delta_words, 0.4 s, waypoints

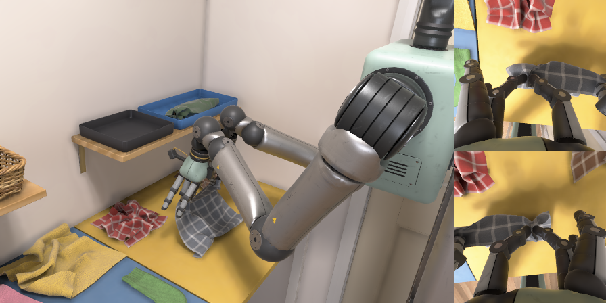R 8 601 1114, -17 98 13, 61 0 80, 0, tips 0 -7 146, 23 78 145, 0 11 147, -23 78 145. L -68 601 993, -18 98 10, 47 0 88, 0, tips 0 6 146, 23 -88 141, 0 -12 148, -23 -78 145. Base. Camera 1549, 3 41 91, 100 -8 0

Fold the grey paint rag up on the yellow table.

R left 1 up 17 away 3 tipaway 1 tipleft 1t500513494i500500500m500482492r500499500 L left 1 up 16 away 2 tipaway 1 tipleft 1 close 1t500488495i500499499m500518492r500501500 B500500500
